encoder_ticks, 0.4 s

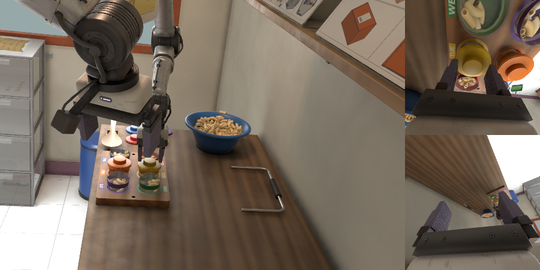R joints 46 113 -70 123 113 -60 -84, 255 -507 473, 2 31 -95, -100 7 0, 94. L joints -6 45 -73 116 6 -71 7, 90 190 93, 0 0 -100, -93 -36 0, 54. Torso joints 630. Base. Camera 503 -1142 775, -17 91 -39, 96 24 13
2572,3339,1252,3446,3331,1363,1097,94,1976,2561,1213,3366,2116,1243,2131,54,630,0,0,2048

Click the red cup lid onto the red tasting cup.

2572,3339,1252,3446,3331,1362,1096,94,1915,2687,1219,3422,2083,1322,2163,57,630,0,0,2048
